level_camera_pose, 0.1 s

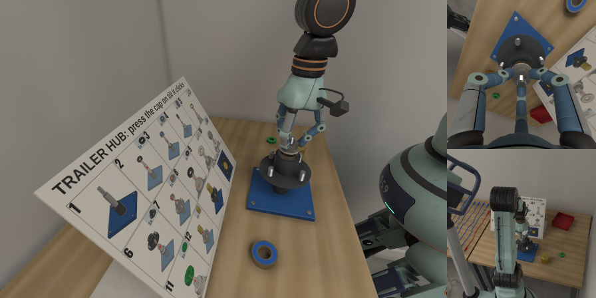R 155 254 409, -1 100 1, -99 -1 10, 26, tips 0 -22 145, 17 12 147, -18 10 146. Base. Camera 418, 0 56 83, 100 -1 0
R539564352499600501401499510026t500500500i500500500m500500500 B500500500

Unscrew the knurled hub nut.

R539563352500600500407500463011t500513494i480486488m521492489
